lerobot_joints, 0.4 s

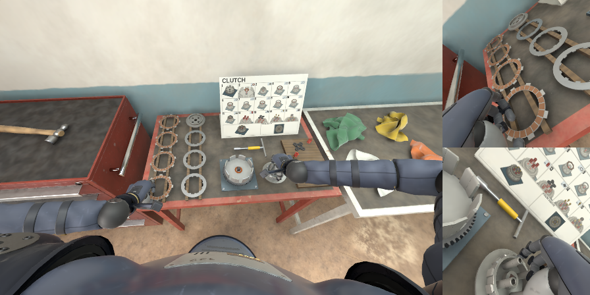R joints 71 49 -117 111 14 -57 89, 477 -212 823, 2 -12 -99, 99 14 0, 47, tips 15 5 124, 15 90 126, 6 43 67, -10 40 59, -21 40 54. L joints 26 78 -87 136 -9 -63 101, 306 294 843, 0 0 -100, -99 -15 0, 15, tips 17 -26 106, 17 -68 107, 6 -43 74, -10 -40 66, -22 -39 60. Torso joints 774. Base. Camera 122 6 1475, 58 5 -81, 8 -100 0
{"right_j1.pos": 70.6, "right_j2.pos": 49.0, "right_j3.pos": -116.5, "right_j4.pos": 110.9, "right_j5.pos": 14.2, "right_j6.pos": -56.5, "right_j7.pos": 88.6, "right_grip.pos": 49, "right_thumb_x.pos": 14.9, "right_thumb_y.pos": 4.9, "right_thumb_z.pos": 123.8, "right_index_x.pos": 14.8, "right_index_y.pos": 89.6, "right_index_z.pos": 125.6, "right_middle_x.pos": 6.2, "right_middle_y.pos": 43.5, "right_middle_z.pos": 66.8, "right_ring_x.pos": -9.8, "right_ring_y.pos": 40.4, "right_ring_z.pos": 59.3, "right_little_x.pos": -21.1, "right_little_y.pos": 39.6, "right_little_z.pos": 53.8, "left_j1.pos": 26.3, "left_j2.pos": 78.3, "left_j3.pos": -87.2, "left_j4.pos": 135.8, "left_j5.pos": -8.8, "left_j6.pos": -62.8, "left_j7.pos": 101.0, "left_grip.pos": 16, "left_thumb_x.pos": 17.4, "left_thumb_y.pos": -25.8, "left_thumb_z.pos": 106.0, "left_index_x.pos": 17.3, "left_index_y.pos": -68.1, "left_index_z.pos": 107.3, "left_middle_x.pos": 6.2, "left_middle_y.pos": -43.4, "left_middle_z.pos": 74.3, "left_ring_x.pos": -10.0, "left_ring_y.pos": -40.0, "left_ring_z.pos": 66.1, "left_little_x.pos": -21.7, "left_little_y.pos": -39.1, "left_little_z.pos": 59.7, "t1.pos": 773.6, "forward.pos": 0.0, "left.pos": 0.0, "turn_left.pos": 0.0}

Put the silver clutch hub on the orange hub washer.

{"right_j1.pos": 73.3, "right_j2.pos": 51.0, "right_j3.pos": -115.6, "right_j4.pos": 114.7, "right_j5.pos": 17.6, "right_j6.pos": -58.3, "right_j7.pos": 86.0, "right_grip.pos": 33, "right_thumb_x.pos": 16.1, "right_thumb_y.pos": 34.4, "right_thumb_z.pos": 118.8, "right_index_x.pos": 17.3, "right_index_y.pos": 59.7, "right_index_z.pos": 122.6, "right_middle_x.pos": 6.2, "right_middle_y.pos": 44.5, "right_middle_z.pos": 63.1, "right_ring_x.pos": -9.8, "right_ring_y.pos": 42.2, "right_ring_z.pos": 55.7, "right_little_x.pos": -21.5, "right_little_y.pos": 41.5, "right_little_z.pos": 50.6, "left_j1.pos": 26.2, "left_j2.pos": 78.4, "left_j3.pos": -87.3, "left_j4.pos": 135.9, "left_j5.pos": -9.0, "left_j6.pos": -62.8, "left_j7.pos": 101.1, "left_grip.pos": 16, "left_thumb_x.pos": 17.3, "left_thumb_y.pos": -25.6, "left_thumb_z.pos": 106.1, "left_index_x.pos": 17.3, "left_index_y.pos": -68.2, "left_index_z.pos": 107.3, "left_middle_x.pos": 6.1, "left_middle_y.pos": -43.5, "left_middle_z.pos": 74.8, "left_ring_x.pos": -10.0, "left_ring_y.pos": -39.6, "left_ring_z.pos": 66.2, "left_little_x.pos": -21.6, "left_little_y.pos": -39.1, "left_little_z.pos": 60.0, "t1.pos": 773.7, "forward.pos": 0.1, "left.pos": 0.0, "turn_left.pos": 0.0}
